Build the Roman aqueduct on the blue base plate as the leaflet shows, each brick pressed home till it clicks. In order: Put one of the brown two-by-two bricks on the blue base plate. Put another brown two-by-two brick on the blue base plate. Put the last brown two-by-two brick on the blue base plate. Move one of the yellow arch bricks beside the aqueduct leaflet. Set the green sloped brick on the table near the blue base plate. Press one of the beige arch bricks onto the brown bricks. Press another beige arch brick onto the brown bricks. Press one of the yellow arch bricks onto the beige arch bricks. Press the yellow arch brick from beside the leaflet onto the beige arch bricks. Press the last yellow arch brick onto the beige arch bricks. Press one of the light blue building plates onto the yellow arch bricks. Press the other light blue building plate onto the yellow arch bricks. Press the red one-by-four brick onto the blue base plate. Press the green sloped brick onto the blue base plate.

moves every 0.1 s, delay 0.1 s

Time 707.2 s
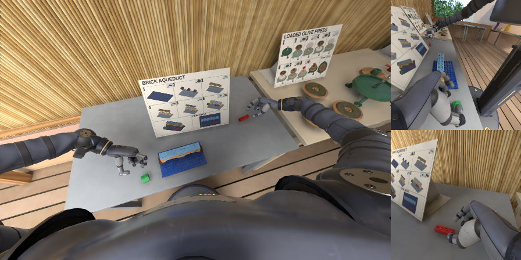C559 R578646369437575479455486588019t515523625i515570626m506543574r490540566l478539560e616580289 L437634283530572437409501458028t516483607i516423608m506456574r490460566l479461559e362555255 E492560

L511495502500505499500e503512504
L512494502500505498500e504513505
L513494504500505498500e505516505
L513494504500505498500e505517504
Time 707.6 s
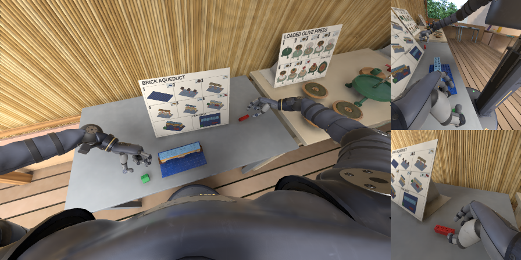C559 R578646369437575479455487588019t515523625i515570626m506543574r490540566l478539560e616580289 L441631285526571435406503465028t516483607i516423608m506456574r490460566l479461559e363560256 E492560

L513493504501505498500e505518502
L513492504501505499500e506520501
L512493505501504499500e507522500
L510493505501502499500e507523497
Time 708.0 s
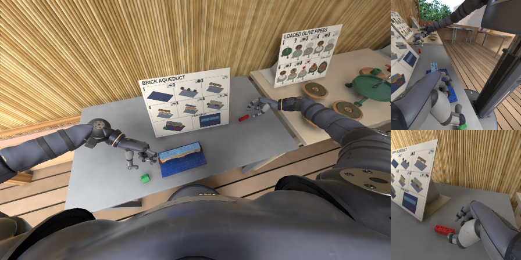C559 R578646369437575479455486588019t515523625i515570626m506543574r490540566l478539560e616580289 L447628286523571434404505473028t516483607i516423608m506456574r490460566l479461559e365568257 E492560

L508494506e507523495
L506494506e508523494
L503495506501498500500e508522491
L501496505501497500500e508521489
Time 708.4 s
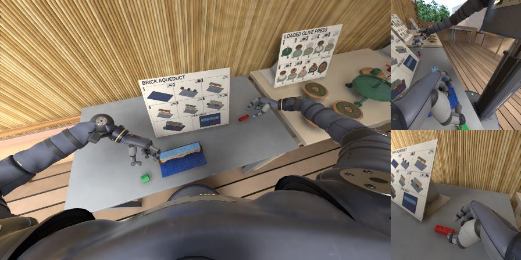C559 R578645369437575479455487588019t515523625i515570626m506543574r490540566l478539560e616579289 L450626289522572434404506474028t516483607i516423608m506456574r490460566l479461559e369578256 E492560

L498497505500496501500e508520488
L496497505500495501500e508519487
L494498504500495501500e508517487
L493500503499495502500e507515487
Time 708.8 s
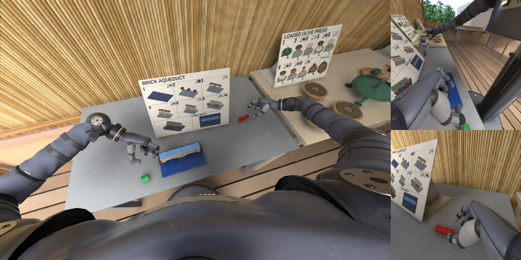C559 R578646369437575479455486588019t515523625i515570626m506543574r490540566l478539560e615580289 L449624291526573436405505468028t516483607i516423608m506456574r490460566l479461559e372587250 E492560

L492501502498495502500e506513488
L492501501499495502500e505511489
L492500501499495502500e505509490
L494500500499496502500e504507492
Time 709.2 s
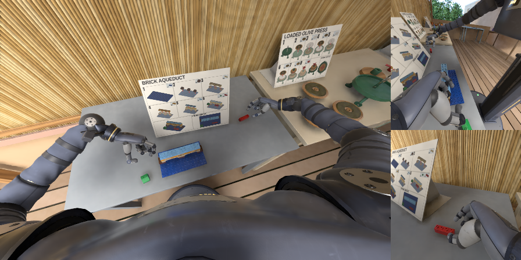C559 R578645369437575479455487588019t515523625i515570626m506543574r490540566l478539560e616580289 L446624292529572437408502460028t516483607i516423608m506456574r490460566l479461559e375593244 E492560

L496501500499498501500e503504495
L497501500e502502498
Le501501499
hold
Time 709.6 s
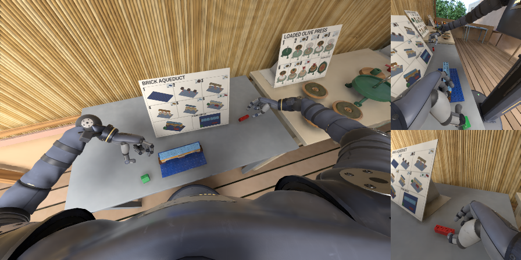C559 R578646369437575479455486588019t515523625i515570626m506543574r490540566l478539560e615580289 L444625293530572437410500457028t516483607i516423608m506456574r490460566l479461559e376595242 E492560

L500500500500499500500
hold
R499500499
R492503496500499500500
R485507493500498500500e499508495
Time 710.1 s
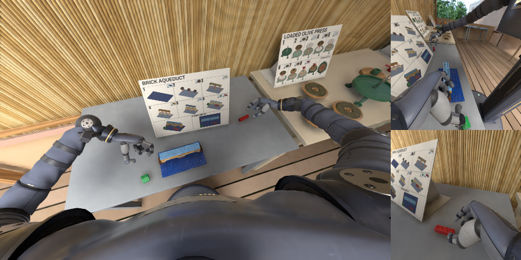C559 R578646369437575479455486588019t515523625i515570626m506543574r490540566l478539560e616580289 L444625293531572438410500456028t516483607i516423608m506456574r490460566l479461559e376596242 E492560

R483512492e497513493
R486515493t500505500i500496500e496514494
R492512496t500506500i500494500
R498507499t500506500i500494500
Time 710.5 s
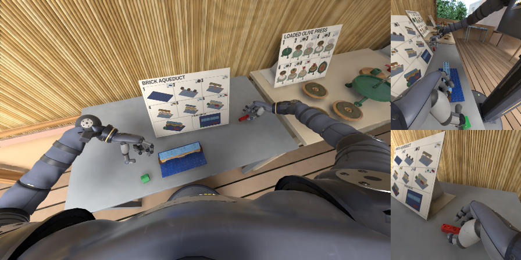C559 R571650366437575478453487587018t515524625i515570626m506543574r490540566l478539560e615584287 L444625293531572438410500456028t516483607i516423608m506456574r490460566l479461559e376595242 E492560

R500503500t500506500i500494500
Rt500505500i501494500
Rt500505500i501493500
Rt500505500i501493500
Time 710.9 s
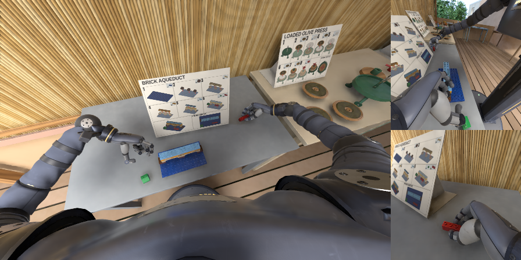C559 R571652366437575478454487588006t515532625i515562626m506543574r490540566l478539560e614585287 L444624293531572438410500456028t516483607i516423608m506456574r490460566l479461559e376595242 E492560

Rt500504499i500496499
Rt501508497i501492497m500500498r500500498l501500498
Rt501512495i502488495m500500497r500500497
Rt501513496m500500497r500500497l501501497
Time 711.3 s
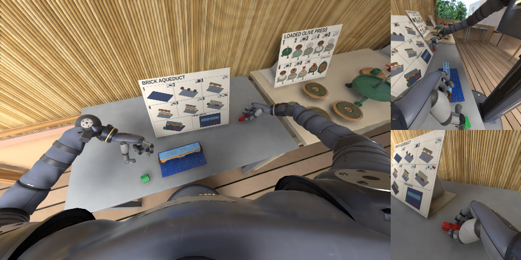C559 R571652366437575478454486588004t515532625i516560626m506543574r490540566l478539560e614585287 L444624293531572438410500456028t516483607i516423608m506456574r490460566l479461559e376595242 E492560

Rt501514496i502488496m500500497r500500497
R500500500m500500497r500500497l501500497 Lt500501503i499498504
Rt501513496m500500497r500500497l500500498 Lt501508511i498489513
Lt500517516i499479516
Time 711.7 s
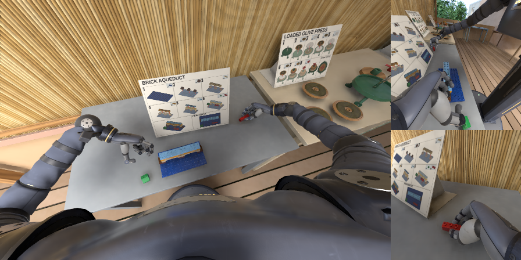C559 R571652366437575478454487588003t515534624i516559626m506544570r490540562l479540556e614585287 L444624293531572438410500456029t516483607i516422609m506456574r490460566l479461559e376595242 E492560

Rm500500497r500501497l500500498 Lt496525512i500477510
Lt498520505i501488503
Rm500500497r500501497l500501498 Lt500512500i501494499
Lt501504500
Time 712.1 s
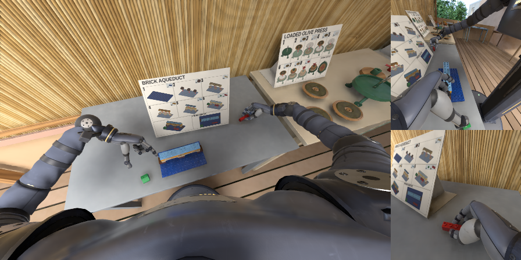C559 R571652366437575478454486588003t515534624i516559626m507544566r490541558l479540553e614585287 L444624293531572438410500456066t514508623i515397624m506456574r490460566l479461559e376595242 E492560

Rt502512497m500501497r500501498l500501498 Lt500502500
Li500499500
hold
Rt502513496r499501499l500501499
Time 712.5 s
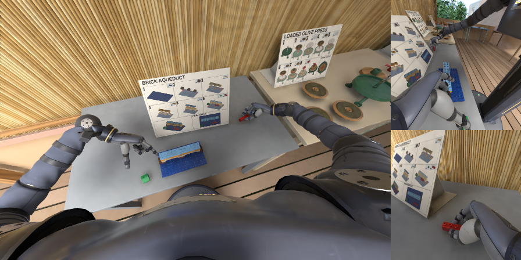C559 R571652366437575478454486588004t515533625i516559626m507545563r490542556l478541551e614585287 L444624293531572438410500456072t515512623i515394623m506456574r490460566l479461559e376595242 E492560

hold
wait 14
Rt503512496r500501500
hold
hold
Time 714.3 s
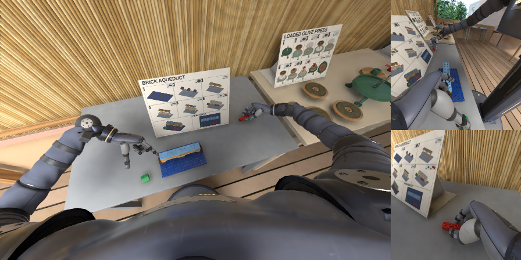C559 R571652366437575478454486588003t515534625i516559626m507545563r490543555l478542550e614585287 L444624293531572438410500456072t515512623i515394623m506456574r490460566l479461559e376595242 E492560

hold
hold
R500498500 L500501499t500499500i500502501
R500491500500501500500 L497506496t500491502i500515502
R499481499 L493514492t500488502i500517502
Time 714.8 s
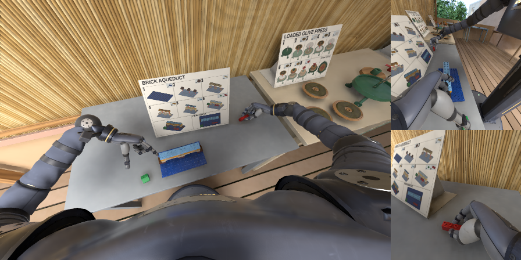C559 R571652366437575478454486588004t516534624i516559626m507545563r490543555l478542550e614585287 L444624293531572438410500456072t515512623i515394624m506456574r490460566l479461559e376595241 E492560

R494472494501501498500 L488523487t500485501i500513501
R486467487502501497500 L486529484t500489500i500510500
R475471477503500495500 L488531486t500491499i500510499
R466477469504499492500 L491530490t500490499i500509499
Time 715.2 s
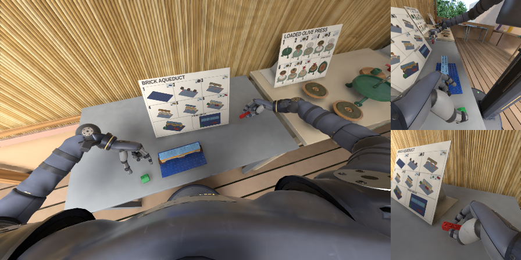C559 R567641363439577480455486588003t516534624i516559626m507545563r490543555l478542550e621577281 L439634287531572438410500456046t515496625i515413626m506456574r490460566l479461559e375595235 E492560

R461483465504499491500 L495524495t500490500
R461487465504499492500 L499516499t500497500i500504500
R468491470504500495500 L500509500t501495500i501509500m500500498r500499498l500499498
R476494475502501497500e504484499 Lt500501500i500500501m499500500r500500501l501500500
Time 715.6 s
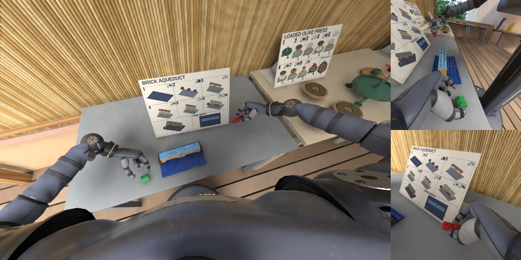C559 R552633349450585485452487587003t516534624i516559626m507545563r490543555l478542550e628565275 L437645285531572438410500456032t515486624i515422625m506456574r490460566l479461559e377597233 E492560

R479496477501501497500e502486502 Lt500495500i500503500r500499500
R480497479501501498500 Lt500499500i500495500m500500501r500500501l500500501
R481500479500502499500 Li500497500
R482501478500503500500 Lt500501500
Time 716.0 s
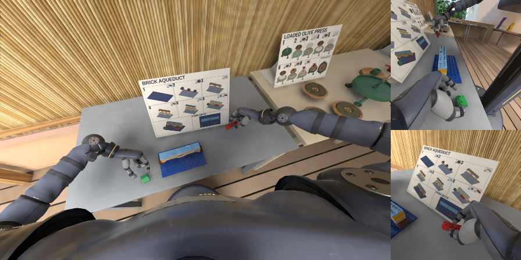C559 R543632340453588488453487587003t516534624i516559626m507545563r490543555l478542550e629560274 L437646285531572438410500456028t515484624i515426625m506457574r490459566l479461559e377597233 E492560

R483500479500504500500
R483501478500505500500e500515489
R481504473500507501500
R480506470499508502500
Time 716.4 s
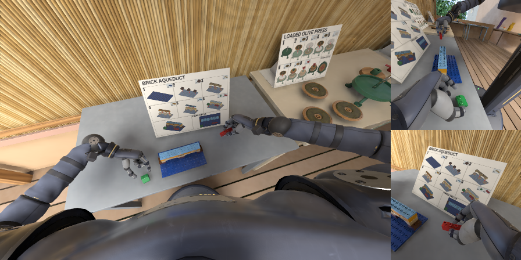C559 R535632330453588491457487589003t516534624i516559626m507545563r490543555l478542550e630563271 L437646285531572438410500456029t515484624i515422626m506456574r490460566l478461559e377597233 E492560

R478508467499510504500
R475511461498512506500
R470511459498512507500
R466511462498509508500
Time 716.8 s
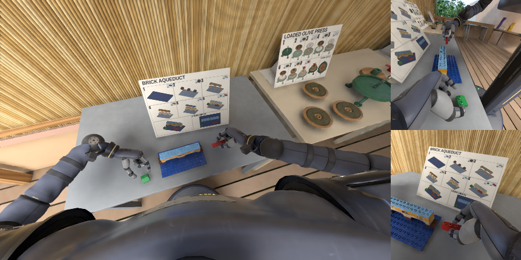C559 R524635314447585497473487595003t516534624i516559626m507545563r490543555l478542550e628576262 L437646285531572438410500456029t515484624i515422626m506456574r490460566l478461559e377597233 E492560

R460510470498503508500
R454507481499495507500
R457510490499490506500
R466517496498490504500
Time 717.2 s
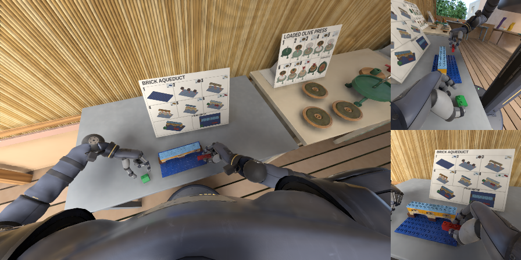C559 R506639301437578497479486597003t516534624i516559626m507545563r490543555l478542550e617596251 L437646285531572438410500456029t515484624i515422626m506456574r490460566l478461559e377597233 E492560

R479520498499493503500
R493518499e494506504
R500513499
hold
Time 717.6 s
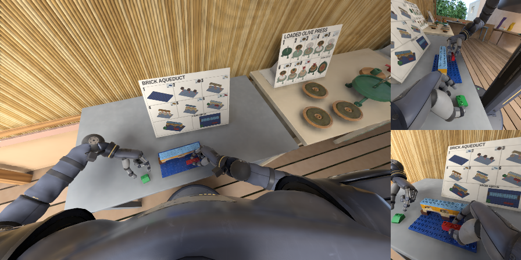C559 R496647299434575490470486594003t516534624i516559626m507545563r490543555l478542550e610604254 L437646285531572438410500456029t515484624i515422626m506456574r490460566l478461559e377597233 E492560

hold
hold
R501502500500501499500
R502504499500502499500
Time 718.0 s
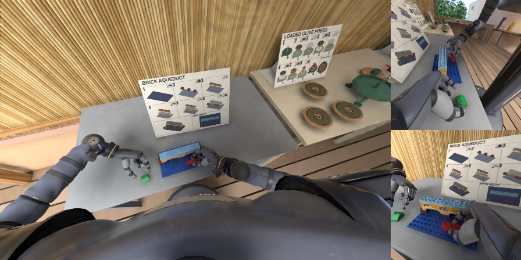C559 R496648299434575490470486594003t516534624i516559626m507545563r490543555l478542550e610604254 L437646285531572438410500456029t515484624i515422626m506456574r490460566l478461559e377597233 E492560

R501506499
R500507499
hold
hold
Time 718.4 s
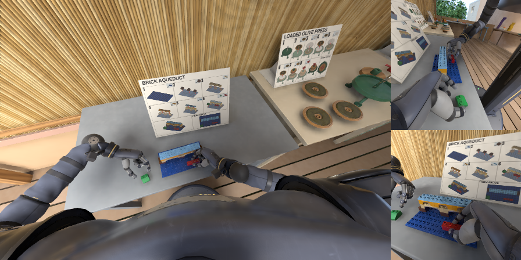C559 R496650299434575491472486595003t516534624i516559626m507545563r490543555l478542550e609605252 L437646285531572438410500456029t515484624i515422626m506456574r490460566l478461559e377597233 E492560

R500504500t500514496i502485495 L502504496500499500500
R500506500t501517494i503482493 L504508492
R501507499 L503512492
Rt500513496i501486495 L503514494t500495500i500505500
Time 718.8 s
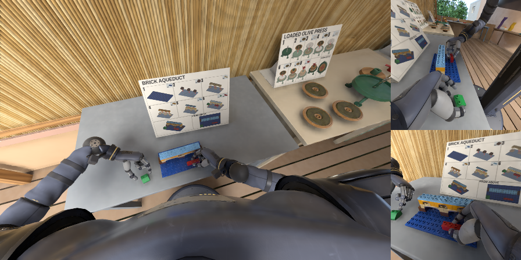C559 R496651299434575491472486595003t517534624i517559626m507545563r490543555l478542550e609605252 L438647283531572438411500455029t515484624i515422626m506456574r490460566l478461559e377597232 E492560

R500503500t500504499i500495499 L502512497
R500500500t499499500i499501500 L500507500t500495500i500505500
R501498500t500497500i500502500 L500503500t500496500i500506500
R500497500t499496500i499503500 Lt500496500
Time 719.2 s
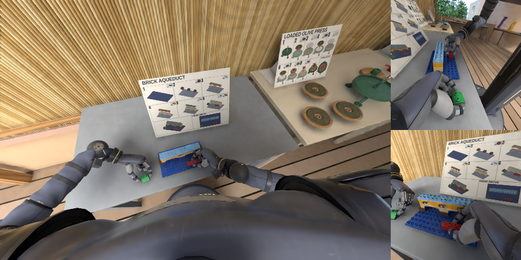C559 R496651299435575491472487595005t517533624i516561626m507545563r490543555l478542550e609605252 L438652281531572438411500455022t515479624i516427626m506456574r490460566l478461559e378599230 E492560

Rt500496500i500504500 L500500500t500496500i500506500
R500498500t499497500i499505499m500499505r500498504l501498504 Lt500496500i500506500
R500491500i499503499m500499504l500499503 Lt499500500i500502500
R501484498t499499500m500499508r500498507l501498506 Lt500493499i500507498m500500499r500500499
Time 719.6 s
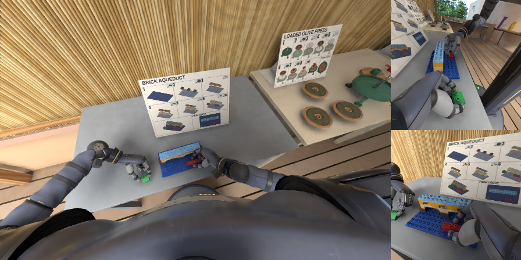C559 R496650299435575491472487595011t516529624i516565625m507544566r490542558l478541552e609604252 L439652281531572438411500455017t515476625i515432626m506456574r490460566l478461559e378599230 E492560

R502487491r500500504l500499503 Lt501487497i502513496m500500497r500500497l501500497
R504495484m500501504r500500502 Lt501482495i502517494
R503504488m500500502r500500502l500500502 Li502516495m500500497r500500497
R501510496m500500502l501500502 Lt501481495i502517495m500500497r500500497l501500498
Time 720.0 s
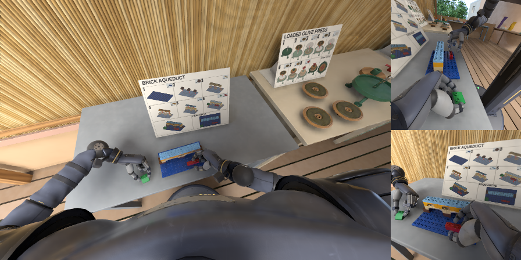C559 R497645294435575491471487595012t516528624i515566625m507544572r490541562l478539556e611602250 L439652281531572438411500455015t515475624i515434625m506456571r490460563l479461557e379599230 E492560

R500514499r500500502 Lm500500497l501500498
R501514499m499500502r500500502l501500502 Lt502482495m500500497r500500497l500500498
R501513497 Lm500500497l500500498
Lm500500497r500499497l500500498
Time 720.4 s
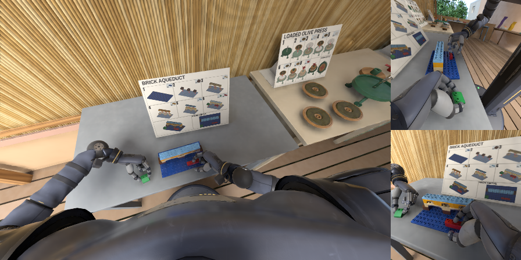C559 R498649294434574492472485595012t515528624i516567625m506543574r490541565l479539559e610603247 L438653282531572438411500455015t515475624i515434625m506456567r490460560l479461554e378599231 E492560

Rr500499501
Ri498498501 Lm500500497r500499498l500499498
hold
hold
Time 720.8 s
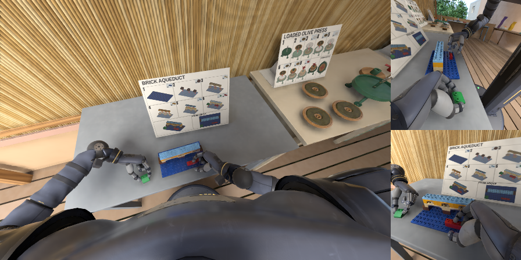C559 R498649294433574493472484595012t515528624i516566625m506543574r490540566l479539560e610603246 L438653282531572438411500455015t515475624i515434625m507456564r490459557l479460552e378599231 E492560

Lm500499499r499499499l500499499
Ri499498500 L499500501
Ri499497500
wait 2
Ri498497499
R499507498 L499495500500498500500
R499500499 L499487500500495500500
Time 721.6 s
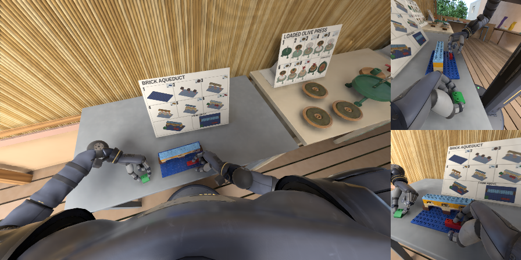C559 R498648294433574493472484595012t515528624i515567626m506543574r490540566l479539560e610603246 L438652282532572438411500455015t515475624i515434625m507455562r490458556l478459551e378599231 E492560

R499491499e504496512 L499478500500491500500
R499479500 L500471500500487500500
R502472507499502500500t499492500i499508500 L502470501500485500500
R506470517498505501500t500489500i500512500 L505474502500483500500
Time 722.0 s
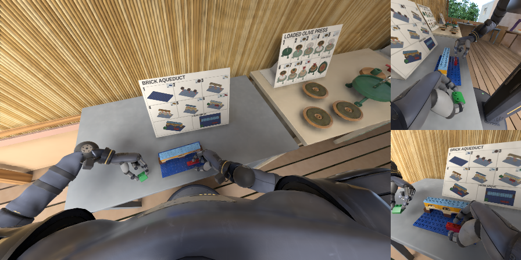C559 R498642294435575491472487595011t515528624i515565625m506543574r490540566l479539560e612602250 L439642282541572444419500441015t515474624i515434625m507455562r490458556l478459551e374592225 E492560

R509472527497507501500 L511481504499482500500
R511477535497508501500t500495500 L520488506499481499500
R511481540497509501500 L529493507500481499500
R511484541497509500500e501493526 L538495507500482499500
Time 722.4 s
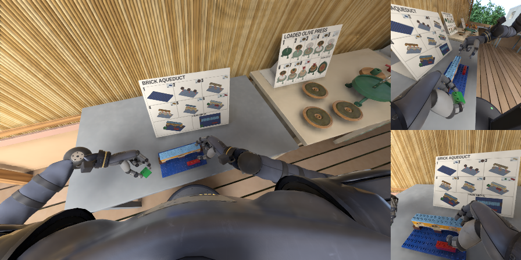C559 R502631308433574496483490598028t515517624i515576626m506543574r490540566l479539560e614599257 L446634284555572457439500421015t515474624i515434625m507455562r490458556l478459551e371585217 E492560

R511485542497508500500e501492527 L544497507500482499500
R511486543497507500500 L547498507500481499500
R512486542498507500500 L543499505500481499500
R512485542498508500500 L533500503500481499500e538534477
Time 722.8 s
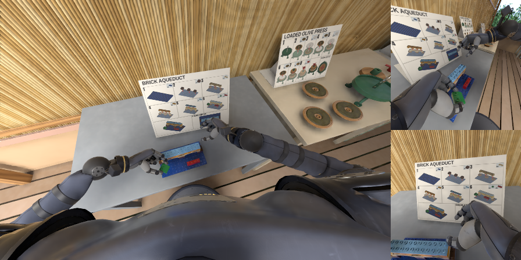C559 R507624327432574500495495600028t515517625i515576626m506543574r490540566l479539560e614596268 L466633288566571474463500407015t515474624i515434625m507455562r490458556l478459551e376592215 E492560

R512486538497509501500 L521503501500481500500
R511488532497509502500 L509505499500481501500
R509491525498508502500 L497507496500481501500
R506493518499506501500 L486508494500481501500
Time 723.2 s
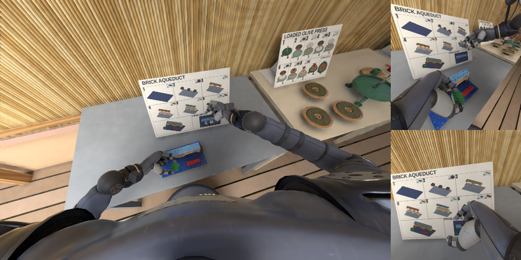C559 R512618343431572506508499600028t515517625i515576626m506543574r490540566l479539560e613594275 L474634289571570494491500400015t515474624i515434625m507455562r490458556l478459551e393604202 E492560

R503496510 L479510493500481501500
R501499504500501500500 L475512492500482501500
L476516492500484502500
L481522494500487502500t501483496r500499499l500499500
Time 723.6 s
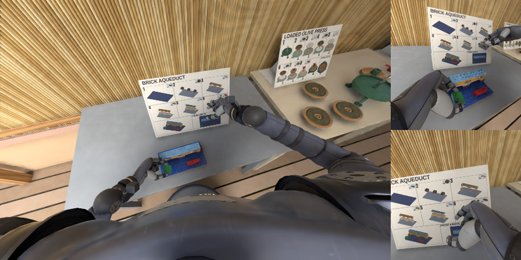C559 R513617347431572508512500599028t515517625i515576626m506543574r490540566l479539560e612594277 L464639287569571513519500402015t515474624i515434625m507455562r490458556l478459551e405599183 E492560

L488523496500491501500
L495520499
L498513500
L499506500
